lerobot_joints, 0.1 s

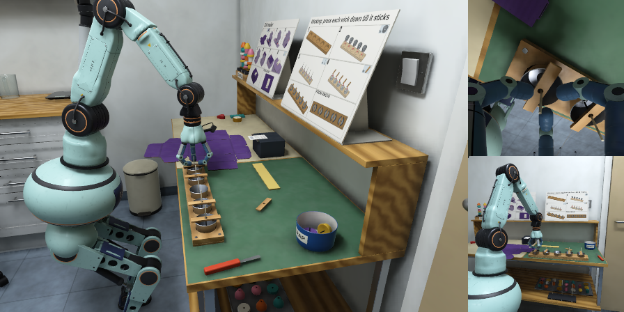R joints 21 8 125 7 37 64, 329 -133 56, -1 0 -100, 0 -100 0, 29, tips 0 -24 132, 19 11 132, -19 11 132. Torso joints 152. Base. Camera 255 -1170 503, 19 91 -38, 98 -21 -1
{"j1.pos": 21.3, "j2.pos": 7.7, "j3.pos": 124.8, "j4.pos": 6.8, "j5.pos": 37.4, "j6.pos": 63.8, "grip.pos": 21, "thumb_x.pos": 0.0, "thumb_y.pos": -24.3, "thumb_z.pos": 132.1, "index_x.pos": 18.8, "index_y.pos": 10.9, "index_z.pos": 131.9, "middle_x.pos": -18.7, "middle_y.pos": 10.9, "middle_z.pos": 131.9, "t1.pos": 152.1, "forward.pos": 0.0, "left.pos": 0.0, "turn_left.pos": 0.0}

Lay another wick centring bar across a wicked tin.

{"j1.pos": 21.8, "j2.pos": 6.1, "j3.pos": 122.1, "j4.pos": 6.3, "j5.pos": 41.9, "j6.pos": 62.9, "grip.pos": 27, "thumb_x.pos": 0.0, "thumb_y.pos": -26.9, "thumb_z.pos": 132.8, "index_x.pos": 23.8, "index_y.pos": 13.3, "index_z.pos": 132.7, "middle_x.pos": -23.2, "middle_y.pos": 13.2, "middle_z.pos": 132.8, "t1.pos": 152.1, "forward.pos": 0.0, "left.pos": -0.1, "turn_left.pos": 0.0}
